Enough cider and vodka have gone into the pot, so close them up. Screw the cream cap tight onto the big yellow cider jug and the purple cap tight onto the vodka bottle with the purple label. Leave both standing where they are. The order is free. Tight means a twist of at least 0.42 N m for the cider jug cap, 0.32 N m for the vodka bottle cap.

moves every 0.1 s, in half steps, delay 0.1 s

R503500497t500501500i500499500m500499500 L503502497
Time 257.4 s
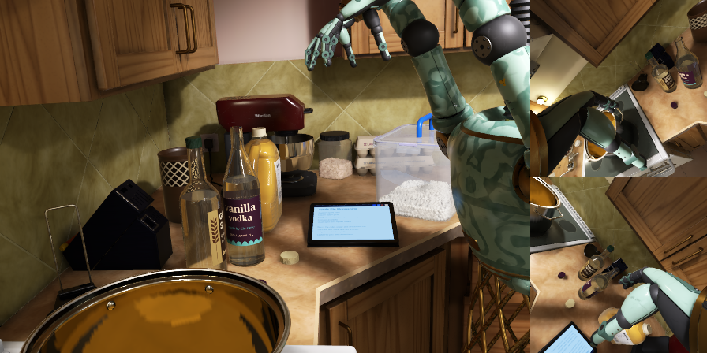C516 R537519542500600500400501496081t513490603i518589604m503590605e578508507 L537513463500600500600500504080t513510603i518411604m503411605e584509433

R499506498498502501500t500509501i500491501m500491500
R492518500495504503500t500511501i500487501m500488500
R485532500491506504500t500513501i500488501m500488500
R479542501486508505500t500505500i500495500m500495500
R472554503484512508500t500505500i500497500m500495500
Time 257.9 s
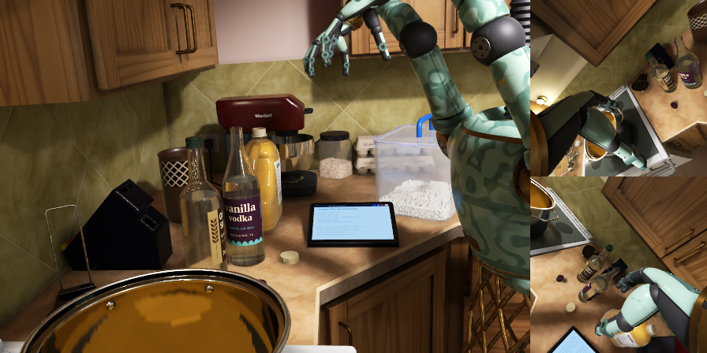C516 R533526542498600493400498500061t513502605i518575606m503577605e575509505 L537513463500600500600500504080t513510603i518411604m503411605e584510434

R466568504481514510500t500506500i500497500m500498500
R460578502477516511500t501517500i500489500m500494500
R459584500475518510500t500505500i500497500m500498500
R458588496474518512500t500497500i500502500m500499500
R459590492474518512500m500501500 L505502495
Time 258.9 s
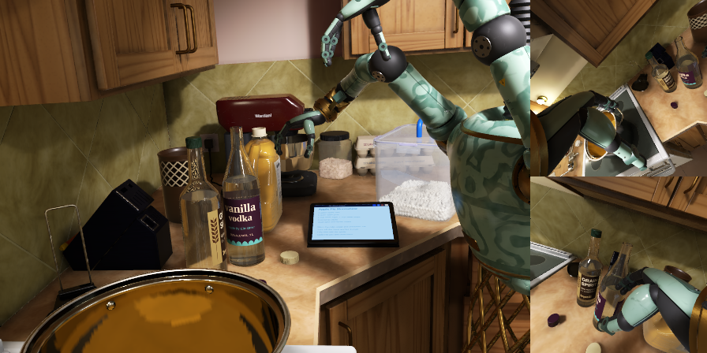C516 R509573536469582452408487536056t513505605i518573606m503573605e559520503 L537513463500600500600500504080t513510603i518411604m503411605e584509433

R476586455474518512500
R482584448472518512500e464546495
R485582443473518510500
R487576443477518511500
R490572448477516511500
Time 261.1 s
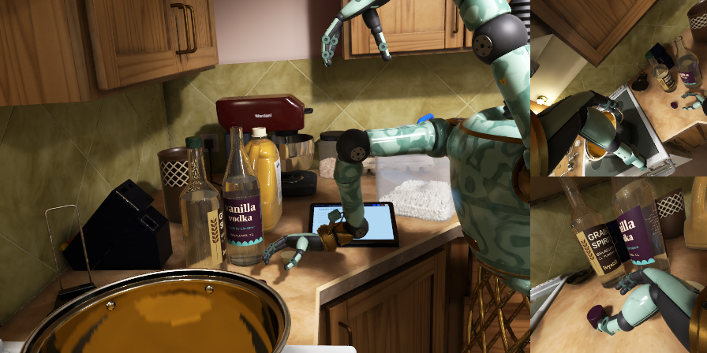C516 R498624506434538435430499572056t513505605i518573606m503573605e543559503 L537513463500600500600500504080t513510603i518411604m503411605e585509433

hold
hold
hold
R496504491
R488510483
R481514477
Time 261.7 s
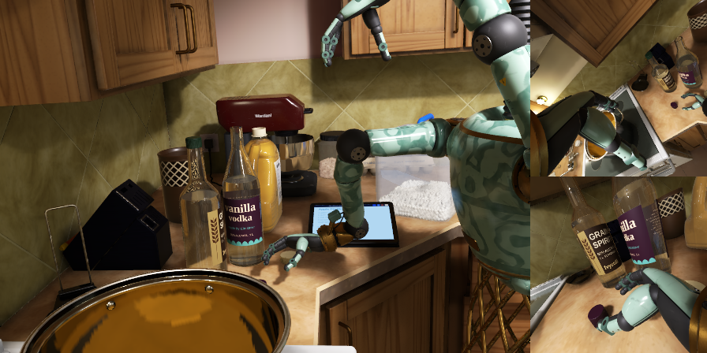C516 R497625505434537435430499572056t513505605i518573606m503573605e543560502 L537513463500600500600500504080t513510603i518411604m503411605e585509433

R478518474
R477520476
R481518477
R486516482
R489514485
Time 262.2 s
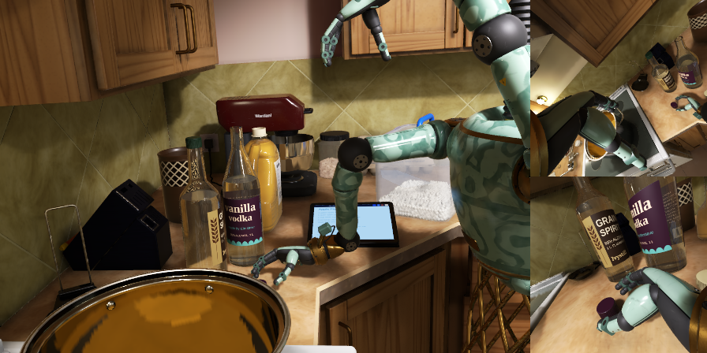C516 R491629499433537435430499572056t513505605i518573606m503573605e543564500 L537513463500600500600500504080t513510603i518411604m503411605e585509433

R493510488
R496506491
R499504496
hold
hold
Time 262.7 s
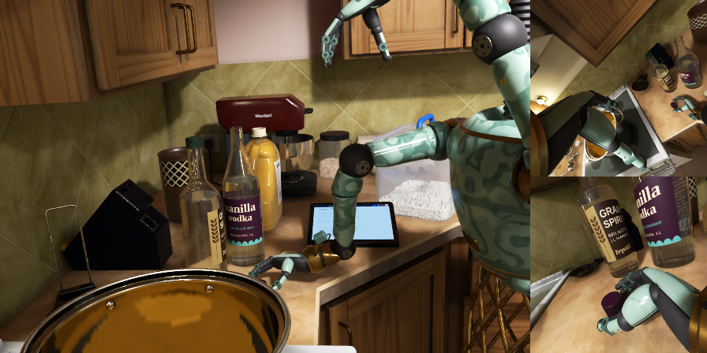C516 R488632496434538435430499572056t513505605i518573606m503573605e544567499 L537513463500600500600500504080t513510603i518411604m503411605e585509433

R502498499
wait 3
R502498499
hold
hold
Rt500503500i500497500m500496500
Rt500504500m500495500
Ri500497500m500495500
Rt500504500i500496500m500495500
Rt500503500m500495500
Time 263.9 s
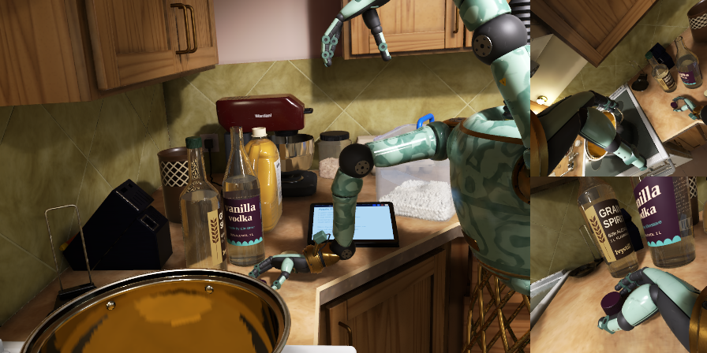C516 R488632497434538435430499572049t513508605i518571606m504569605e544567499 L537513463500600500600500504080t513510603i518411604m503411605e585509433

Rt500504500i500496500m500495500
Rt500504500i500495500m500495500
Rt500504500i500495500m500495500
Rt500504500i500495500m500495500
Rt500504500i500494500m500495500
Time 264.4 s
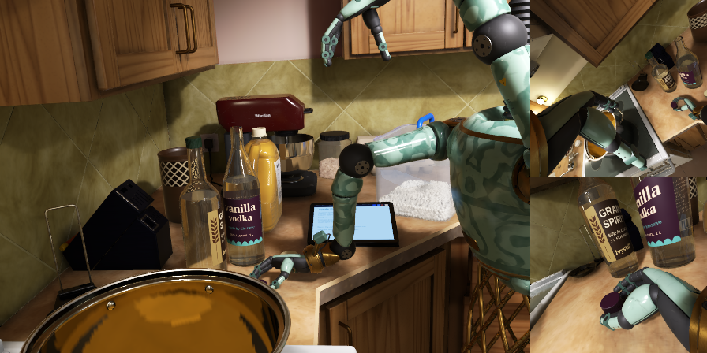C516 R488632497434538435430499572036t513514605i518564606m504561605e544567499 L537513463500600500600500504080t513510603i518411604m503411605e585509433

Rt500505500i500494500m500495500
Rt500500499i500494500m500499500
Rt500504499i500497499m500499499
Rt500510498i500495498m500497498
Rt501516498i500493498m500496499
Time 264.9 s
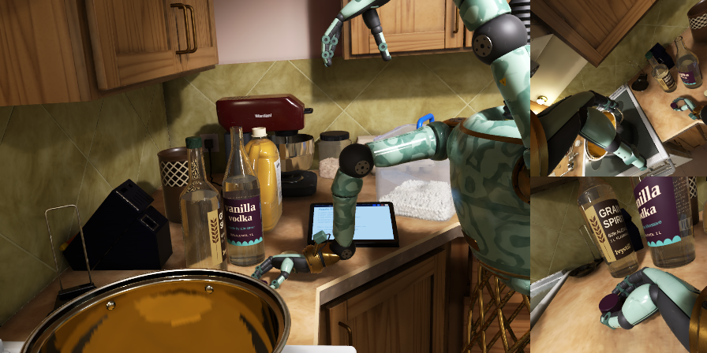C516 R488632497434538435430499572032t513514604i518559606m504558605e544567499 L537513463500600500600500504080t513510603i518411604m503411605e585509433

Rt501516497i500492498m500495499
R502496499i500491498
R504486501m500494498
R506472501
R507458504
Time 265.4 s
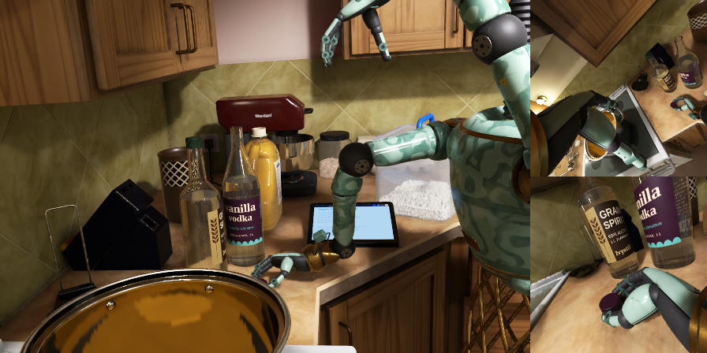C516 R488631497434538435430499572029t513517604i518559605m503558605e544565499 L537513463500600500600500504080t513510603i518411604m503411605e585509433

R509444506
R510430511e505438497
R512418517500498500500e510426500
R513408522498496500500e517420506
R513404524498496501500e524418510 Le496500499
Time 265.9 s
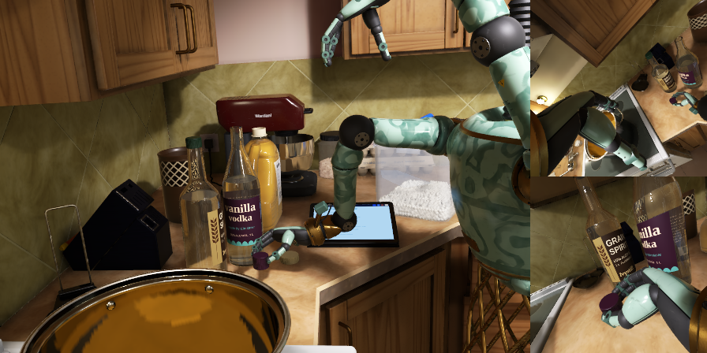C516 R490612501434538435429500571029t513516604i518559605m503558605e546544499 L537513463500600500600500504080t513510603i518411604m503411605e584510434

R514402526500496502500e530420512
R514402528500496500500
R514402528500496500500
R514402528500496502500
R515402531500496502500e556438516
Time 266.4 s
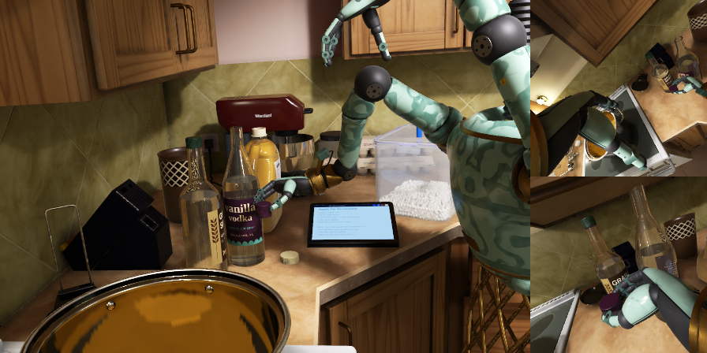C516 R494585509437538432427500568029t513516604i518559605m503558605e558522504 L537513463500600500600500504080t513510603i518411604m503411605e585509434

R513404532500496502500e558446515
R510404535500496500500e558454523
R509406539500496500500e556462531
R505412547500496502500e547474536
R499418553500496502500e526488529
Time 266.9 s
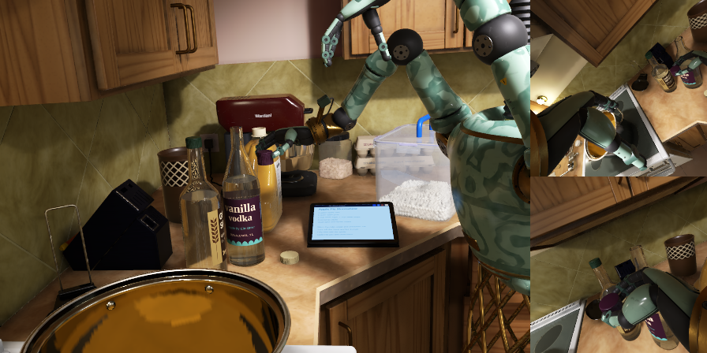C516 R496558520439537430424500565029t513516604i518559605m503558605e575509511 L537513463500600500600500504080t513510603i518411604m503411605e585509433

R493430560502496500500e504502524
R489444561502496500500e492508533
R485460560e483514543
R483472560500498502500e476522548
R482484555500498502500
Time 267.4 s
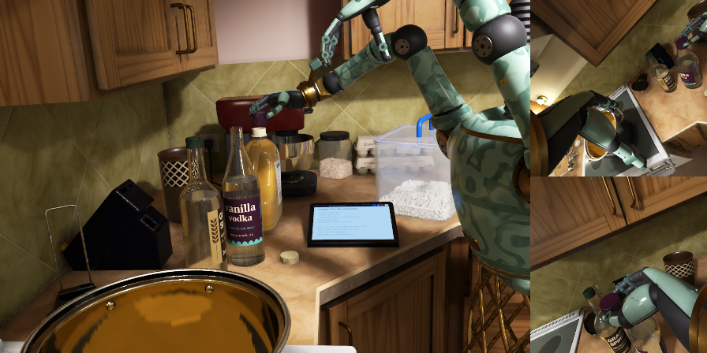C516 R492543537442538428422500563029t513516604i518559605m503558605e573511520 L537513463500600500600500504080t513510603i518411604m503411605e584510434

R483494551500498500500
R484498546
R484502537500500502500
R486504530500500502500
R490504522
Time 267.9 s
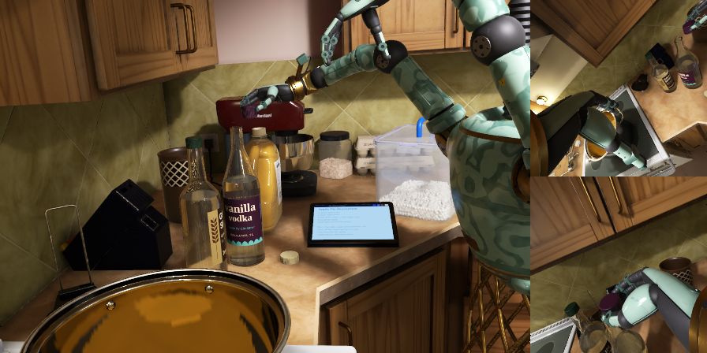C516 R487542551443538427421500561029t513516604i518559605m503558605e567519530 L537513463500600500600500504080t513510603i518411604m503411605e584510433

R494502517
R497502512500500500500
R501500504
hold
hold
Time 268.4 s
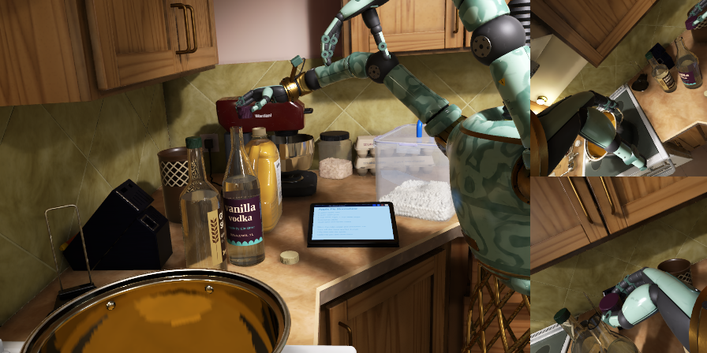C516 R485543555443538427421500561029t513516604i518559605m503558605e565522533 L537513463500600500600500504080t513510603i518411604m503411605e585509433

hold
hold
Rt502514497i499490498
R503500495
hold
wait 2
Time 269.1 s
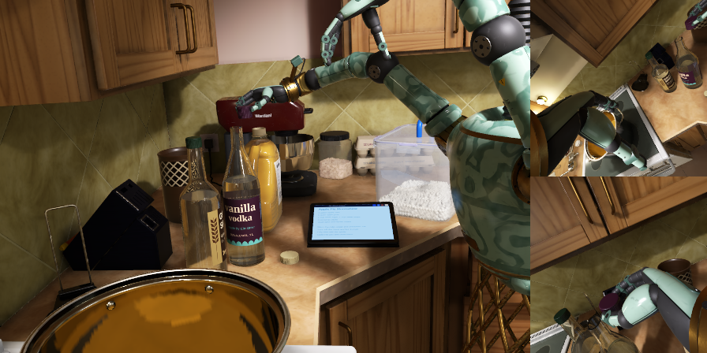C516 R484543555443537427421500561029t514516605i518559606m503558605e565522533 L537513463500600500600500504080t513510603i518411604m503411605e584510433

R501500486
R497502479
R493502471
R490502467
R488500466
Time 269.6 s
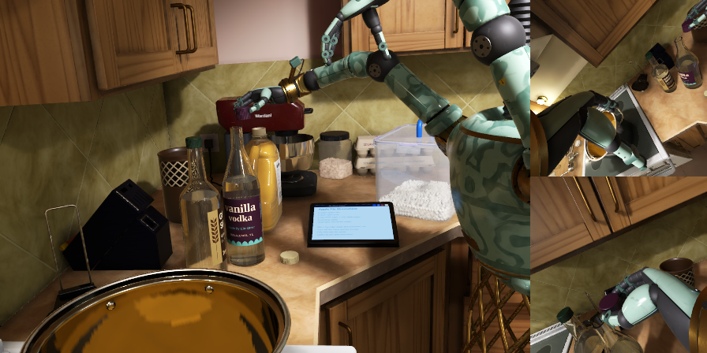C516 R483543552443537427421500561029t514516605i518559606m503558605e565521531 L537513463500600500600500504080t513510603i518411604m503411605e585510433

R490502467
R491506469
R494510474
R498516483
R502520492
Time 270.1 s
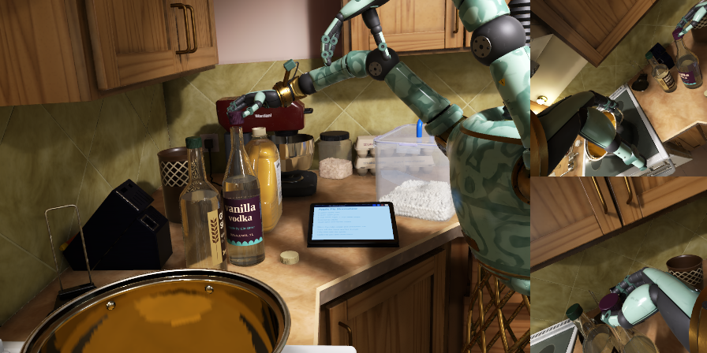C516 R479545544443537427421500561029t514516605i518559606m503558605e564520526 L537513463500600500600500504080t513510603i518411604m503411605e585510434

R503520497
R505518497t500514497
R505516497
R503512497
R503510495
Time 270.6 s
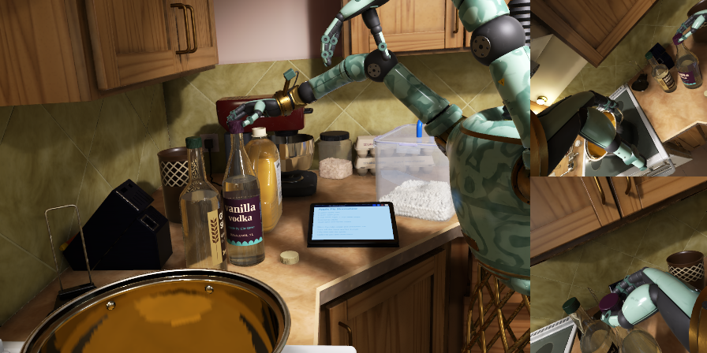C516 R479550543443537427421500561029t513516604i518559606m503558605e563521526 L537513463500600500600500504080t513510603i518411604m503411605e585510434

R505506495
R505502497
hold
hold
R505500495500512500500t501512498i499492498m501496499
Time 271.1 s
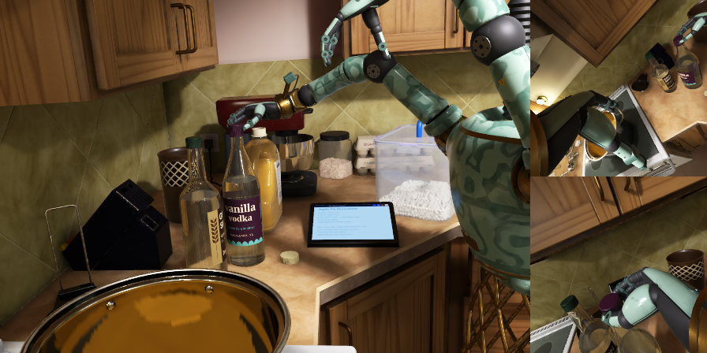C516 R479551543443537427421500561029t513516604i518558606m503558605e563521526 L537513463500600500600500504080t513510603i518411604m503411605e585510433

R508500494500526500500t501510498i499494498
R508500492502532500500t501509499m500497499
R508500492502532500500t500508499i500495499
R508500492500532500500
R508500492498532500500t500507499i500495499
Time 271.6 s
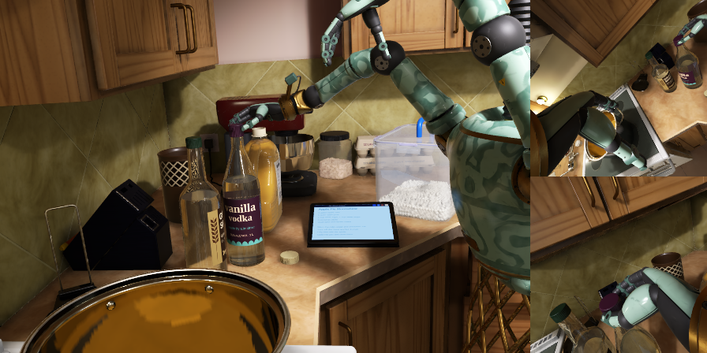C516 R480551543428537441436499577030t513516605i517559605m504558605e565516518 L537513463500600500600500504080t513510603i518411604m503411605e585510434

R506500491500532500500
R506500493500532500500i500495499
R506500493500532500500i500496499m500497499
R506500493500530500500t501507499
R505500495500518500500
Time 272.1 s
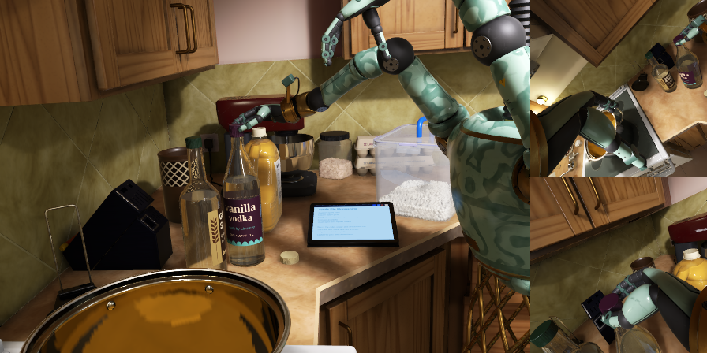C516 R480551542413537468466500594030t513516605i517559605m503558605e565516499 L537513462500600500600500504080t513510603i518411604m503411605e584510434

hold
hold
hold
hold
Rt500503500i500498500m500499500
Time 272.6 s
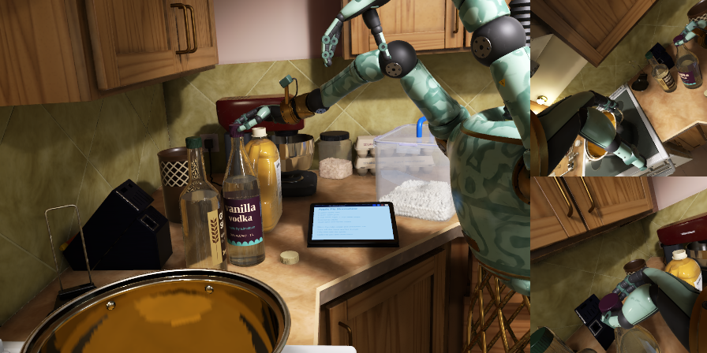C516 R480552542411537473470500596030t513515605i517559605m503558605e565517498 L537513463500600500600500504080t513510603i518411604m503411605e585510434

Rt500501500i500500501m500500501
Rt500499500i500502500m500502500
Rt500497500i500503500m500503500
Rt500496499i500504499m500504499
Rt500494500i500508500m500509500
Rt500497500
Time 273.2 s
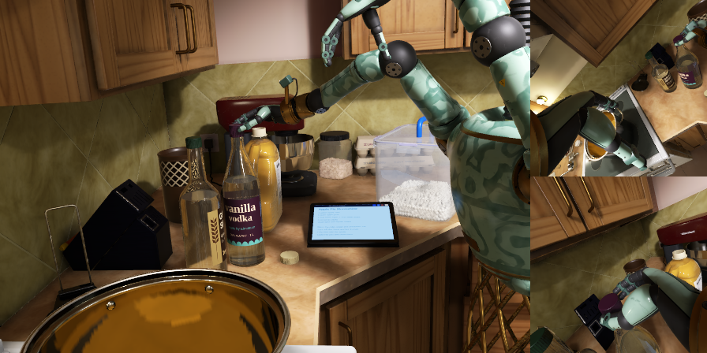C516 R480552542411537473470500596040t513511604i518564605m503563605e565517498 L537513463500600500600500504080t513510603i518411604m503411605e584510434

Rt500499500
Rm500502500
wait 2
R505498497
R502502499500492502500
R500506500498478510500
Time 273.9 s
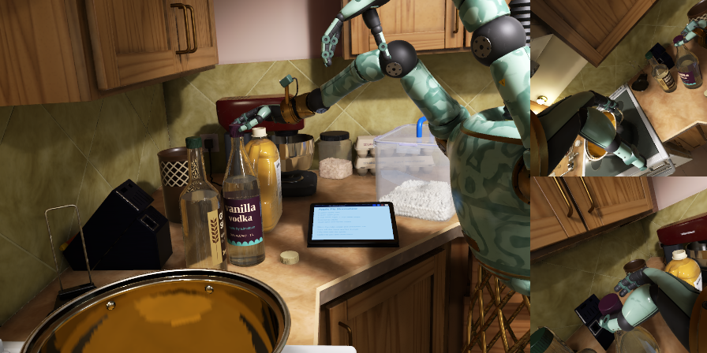C516 R480552542412537470468500595046t513510604i518568606m503569605e565516499 L537513462500600500600500504080t513510603i518411604m503411605e585510434

R501508502495470513500
R505504505492468515500
R503502505492468515500e490510565
R501502502493468513500
R500500500493466513500
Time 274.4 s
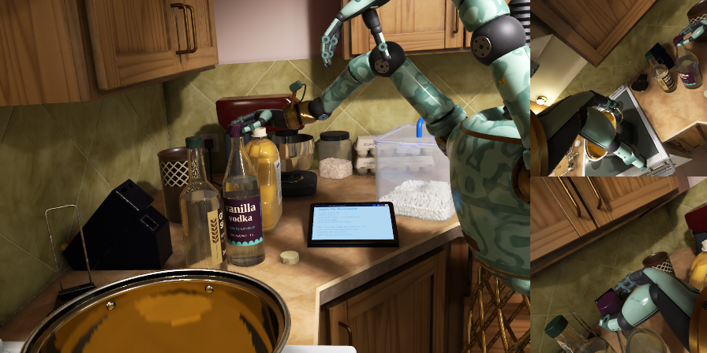C516 R480553543421523443441500581046t513510604i518568606m503569605e563517516 L537513463500600500600500504080t513510603i518411604m503411605e585509434

R500500500490466514500
R500502502489468512500
R500502502489468510500
R498502501489468510500
R496502499487468509500
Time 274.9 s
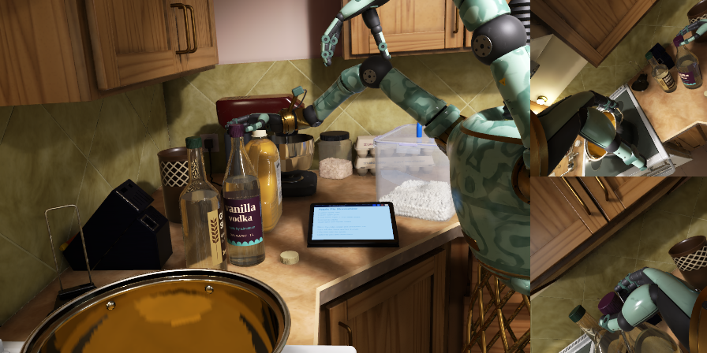C516 R479553543442508419419500558046t513510604i518568606m503569605e560527532 L537513463500600500600500504080t513510603i518411604m503411605e585509433

R495502495485468509500
R495502495485468509500
R500500494490474506500
R503500495
R505498495500498502500
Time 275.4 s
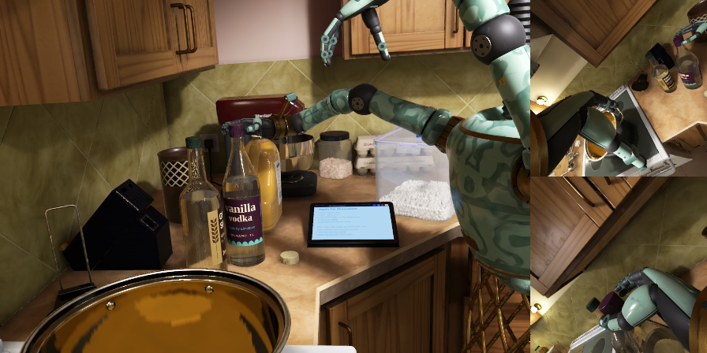C516 R478554543463497407407500537046t513510604i518568606m503569605e556541540 L537513463500600500600500504080t513510603i518411604m503411605e585509433

hold
hold
Rt500506500i500495500m500495500
hold
Ri500495500m500495500
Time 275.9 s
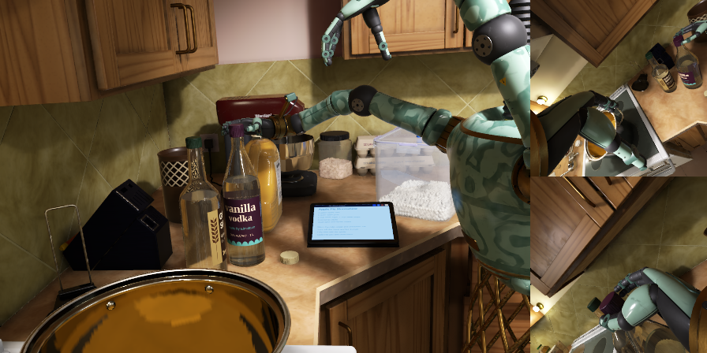C516 R479553543463497407407500537039t513513604i518565606m503565605e556541540 L537513463500600500600500504080t513510603i518411604m503411605e585509433

Rt500501500i500494500m500495500
Rt500499500i500494500m500495500
Ri500494500m500495500
Ri500494500m500495500
Ri500499500m500494500
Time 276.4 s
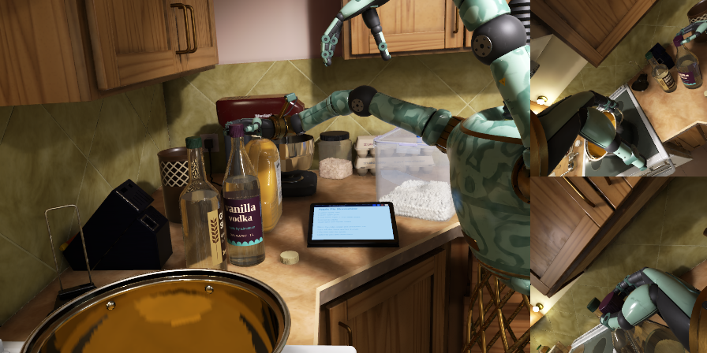C516 R478553543463497407407500537034t513512605i518558606m503559606e556541540 L537513463500600500600500504080t513510603i518411604m503411605e585509433

Rt500504499i500497499m500499499
Rt500508499i500496499
R508498492500508500500
R511498490500524500500i500495499m500498500
R513498489500534500500m500497500 L505504495
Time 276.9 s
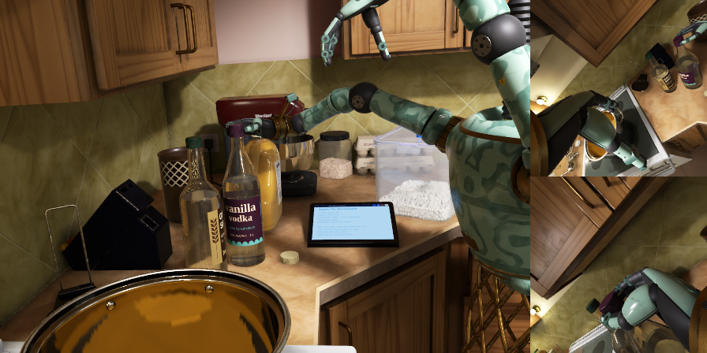C516 R479553543455496411411500545032t513514604i518558606m503559605e558535538 L537513463500600500600500504080t513510603i518411604m503411605e585509433

R511498488500536500500
R511500490500536500500m500497499
R509500490500534500500e502472468
R508500492500534500500
R508500492500536500500
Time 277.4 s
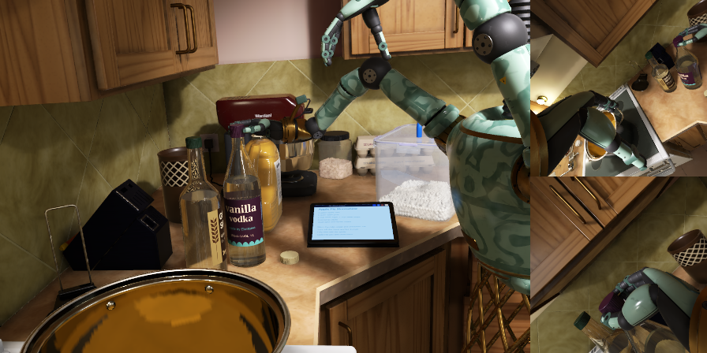C516 R480553542428496431431500573031t513514604i518558606m503558605e561523529 L537513463500600500600500504080t513510603i518411604m503411605e585509432

R506500491500536500500
R506500493500536500500
R506500493500536500500
R504500493500536500500
R504500493500536500500
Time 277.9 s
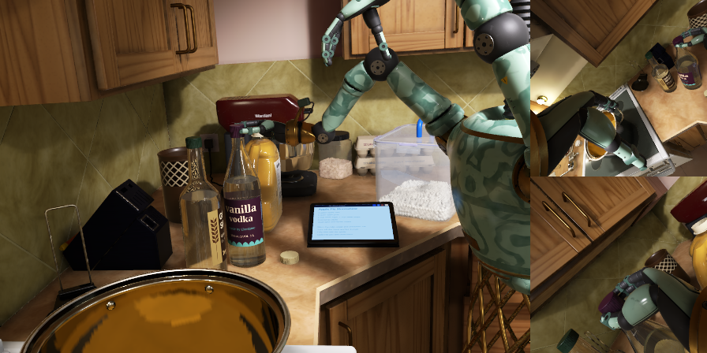C516 R480553541410496457457500590031t513514604i518557606m503558605e561519519 L537513463500600500600500504080t513510603i518411604m503411605e585509433

R504500493500536500500e487508435
R503500495500528500500
hold
hold
hold
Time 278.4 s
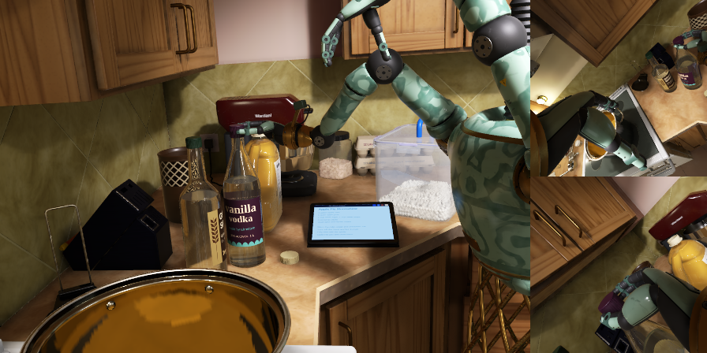C516 R480553541402496478478500598031t513514604i518557606m503558605e560520506 L537513462500600500600500504080t513510603i518411604m503411605e584510434

Rt500505499i500496499
Rt500502500i500499500m500499500
Rt500499500i500501500m500501500
R505498497t500499500i500503500m500503500
Rt500498500i500504500m500504500
